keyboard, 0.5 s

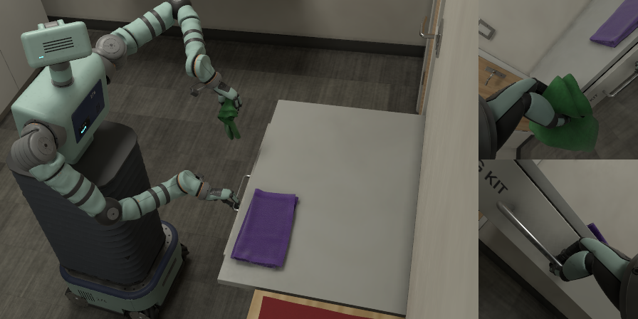R -173 1641 1319, 46 88 -12, 85 -48 -22, 0, tips 14 39 102, 18 46 106, 5 39 103. L -166 1400 1557, 0 100 0, -97 0 24, 15, tips 11 -23 105, 18 -51 106, 3 -50 106. Base. Camera 2320, -7 73 68, 100 10 0

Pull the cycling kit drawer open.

R> a97 w25 j2 L> a1 x15
